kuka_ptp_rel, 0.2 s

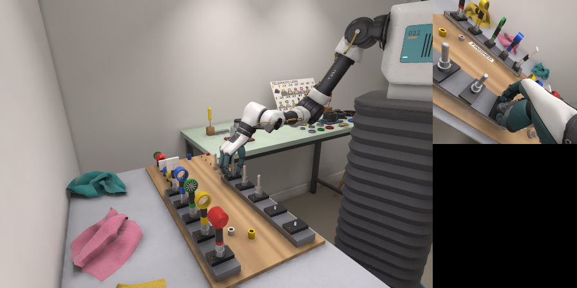R joints 5 27 94 13 -64 22, 474 -418 61, 0 -1 -100, 95 -31 0, 26, tips 15 26 124, 24 67 126, 7 68 125, -10 40 63, -22 40 57. Torso joints 442. Base. Camera 1096 114 459, -67 -66 -34, -69 72 -4

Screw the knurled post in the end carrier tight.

PTP_REL {A1 0.63, A2 6.07, A3 -1.88, A4 19.99, A5 2.36, A6 -22.79}
GRIP(26.2)
SET_ring({ring_x 0.0, ring_y 0.0, ring_z 1.2})
SET_little({little_x -0.3, little_y -0.1, little_z 1.6})
